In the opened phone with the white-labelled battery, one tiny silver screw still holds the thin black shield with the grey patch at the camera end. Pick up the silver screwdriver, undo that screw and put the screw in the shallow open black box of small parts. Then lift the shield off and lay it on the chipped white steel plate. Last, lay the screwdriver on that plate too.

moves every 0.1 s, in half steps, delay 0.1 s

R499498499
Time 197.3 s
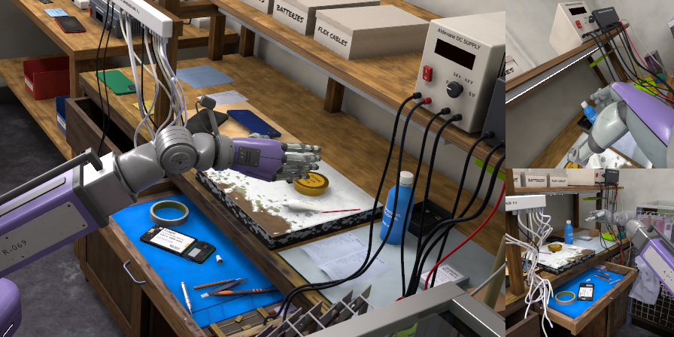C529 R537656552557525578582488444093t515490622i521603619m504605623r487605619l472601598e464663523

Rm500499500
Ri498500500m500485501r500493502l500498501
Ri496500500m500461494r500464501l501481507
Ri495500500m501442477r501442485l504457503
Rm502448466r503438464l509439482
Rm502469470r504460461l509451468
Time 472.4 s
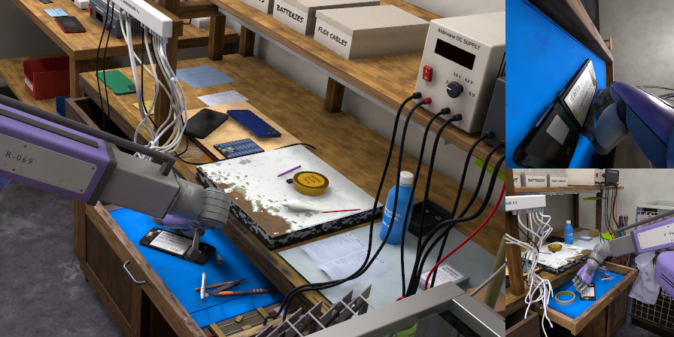C529 R490735587528579555410501544000t517540603i520552602m507534578r492530571l483531563e481682542

R497500492i500498499
R497498494
R500494497
R500486500499500501500t500503499
R497476494491500506500t500502499
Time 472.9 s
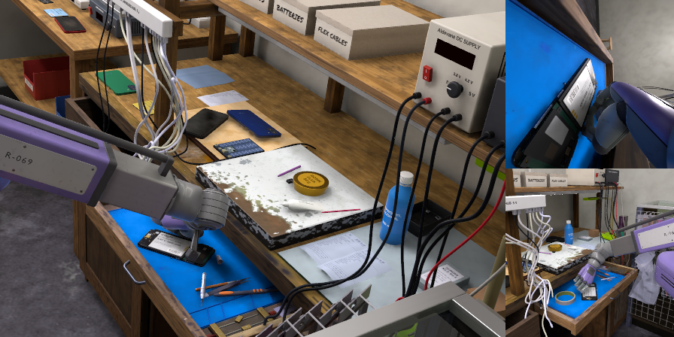C529 R490734586527579555410501544000t518541604i520552602m507534578r492530571l483531563e481682541

R493472487483500508500
R489476480477500511500
R485486476473502513500t501503499r500500498
R483490474472504514500t501503498i501498498m500499499r500500497l501500500
R483492474472504514500i501497498m500499498r500500496l501500499
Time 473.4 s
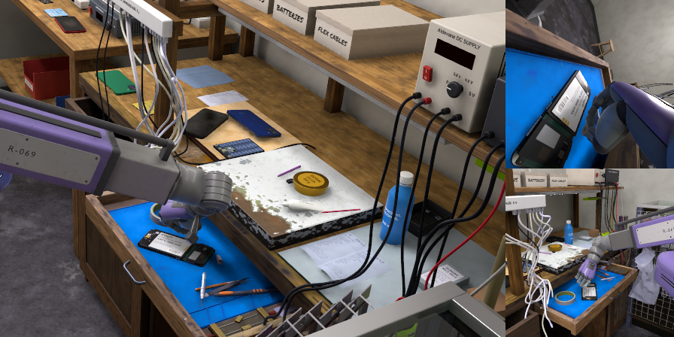C529 R487730581521589540411500545000t517541604i520552602m507534578r492530570l483531563e481675543

R485492473474504514500t500502499i500498499m500499497l501500498
R485492473474504514500i500499500m500500499r500500498l501501500
R483492474472504514500m500500501r499500500l500501502
R485492476473502513500
R490494484483502508500t501502499m500500502
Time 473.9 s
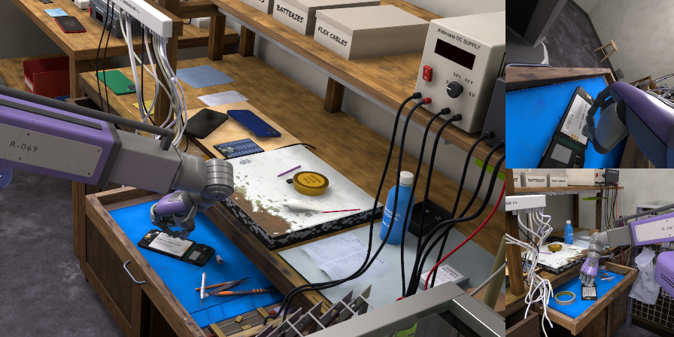C529 R483729574510598517412501548000t517541604i520552602m507533576r492530569l483531561e482670546

Rt501501499i500499499l501500502
R499498499499500501500m500501501r501500500
Rr501500500
Rr500500499
R494502491497498503500t500502499i500498499
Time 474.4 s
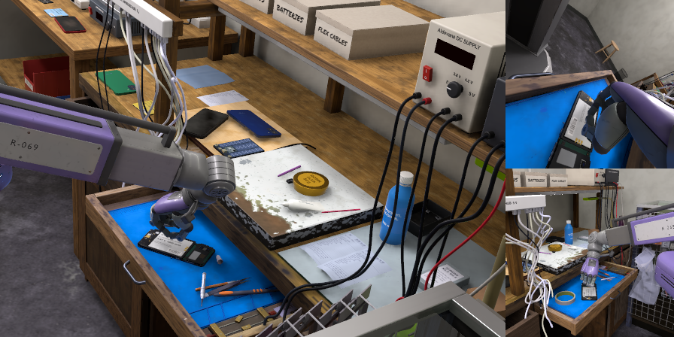C529 R482728573507599512412501548000t518540604i520552602m507534578r492530570l483531563e482670547

R485510476490496507500r499500499
R479516465484494507500
R479516465484494507500
R483518472487494507500
R489520483493496504500
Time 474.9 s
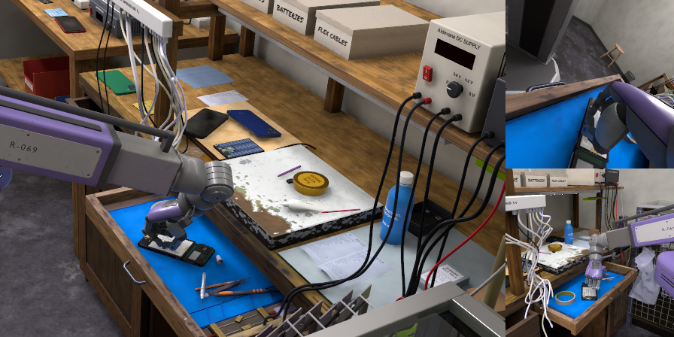C529 R478731566502600502411500545000t517540604i520552602m507534578r492530570l483531563e482672547

R494520491496498501500i500499499
R496518496
R499512501
R501506507
R503500511
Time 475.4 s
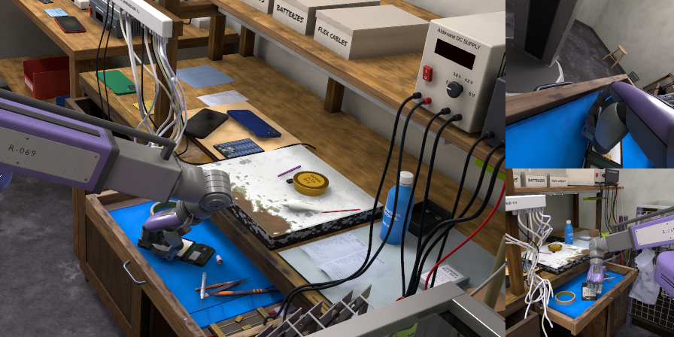C529 R477736565500600500410500544000t517540604i520552602m507534578r492530570l483531563e481676547

R504498513
R504498513
R504498513
R504498513
R504500510
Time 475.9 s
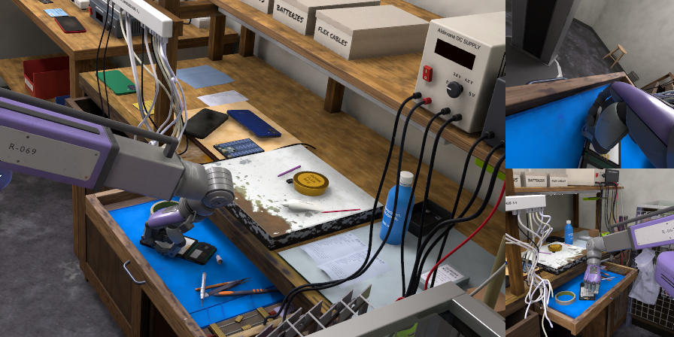C529 R478736568500600500410501544000t518540604i520552602m507534578r492530570l483531563e483676550

R503500506
R501498501t500502499
R500492497
R501484493
R501482493
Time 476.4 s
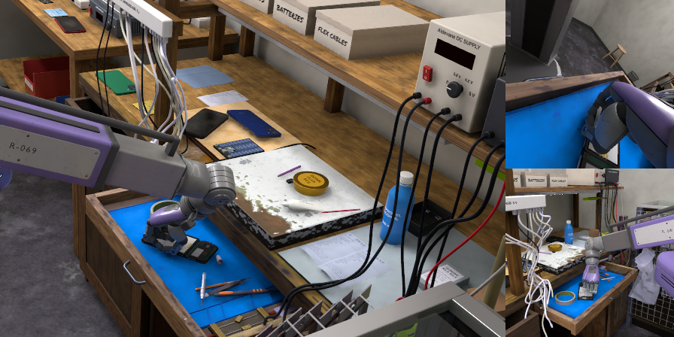C529 R479735569501600500410501544000t518541604i520552602m507534578r492530570l483531563e483676551

R500488494
hold
hold
hold
R509494492499496496500t500501499i501500500m500500501r500499500l501500502
R517488483496492490500t500497500i499504501m499501503r500500503l500500503
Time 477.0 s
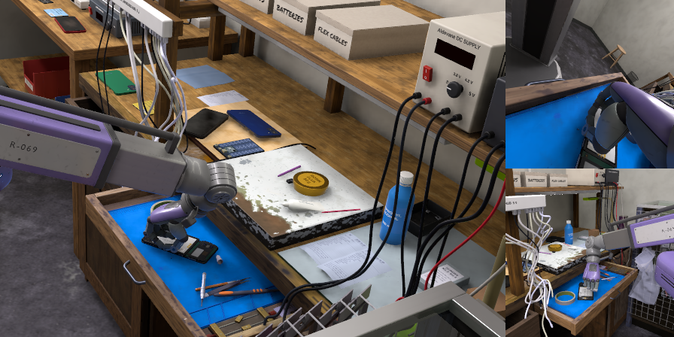C529 R479733568501600500410501543000t517541604i520552602m507534578r492530570l483531563e483674550

R521486479494490486500t500494500i499509502r500501503l500501506
R520486480494490486500t500493502i498509503m499502508r500501503
R511492486t500495501i499506502m500501503r500501503l500502505
R504496493m500501503r500501503l500501502
Rm500501502l500501502
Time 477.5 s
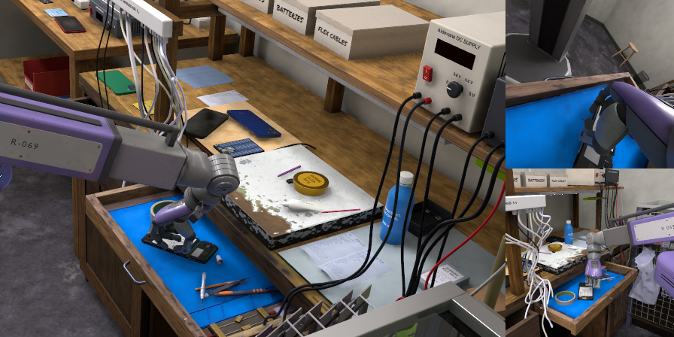C529 R483731564510599496408510537000t517534605i519561604m506536584r492531576l482532569e484670550

hold
hold
R500508500500496500500m500500501
R500518500500492500500
R500520500
R499516499
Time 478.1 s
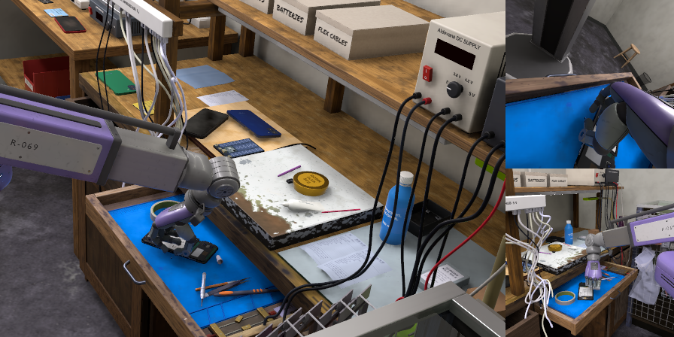C529 R484733564510599496407510534001t517533604i519562604m506536587r492532578l482532570e484672550

R500510497
hold
hold
hold
R499502499
R497506497
